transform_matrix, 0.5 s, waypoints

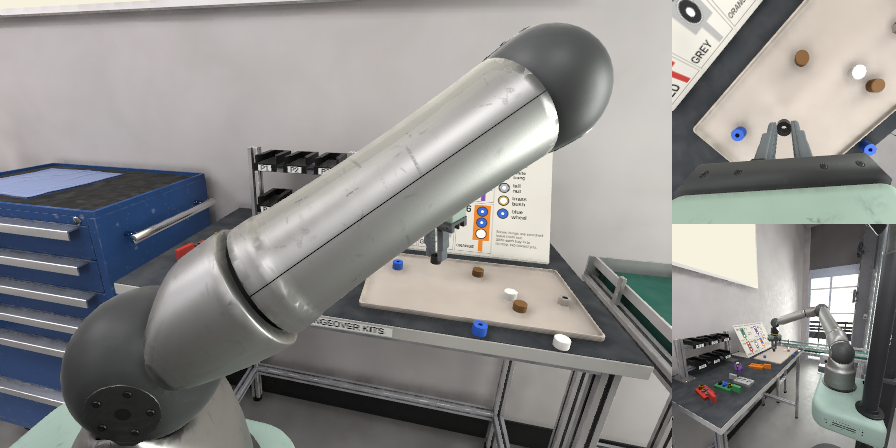R 561 -249 74, 13 -12 -98, -65 -76 0, 19. Base. Camera -149 -199 385, 91 22 -35, 24 -97 1
matrix: 0.748 -0.650 0.131 0.561 -0.639 -0.760 -0.118 -0.249 0.176 0.005 -0.984 0.074; gripper: 0.019
base: 0.000 0.000 0.000

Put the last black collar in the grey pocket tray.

matrix: 0.864 -0.480 0.154 0.550 -0.472 -0.877 -0.087 -0.052 0.177 0.003 -0.984 0.074; gripper: 0.000
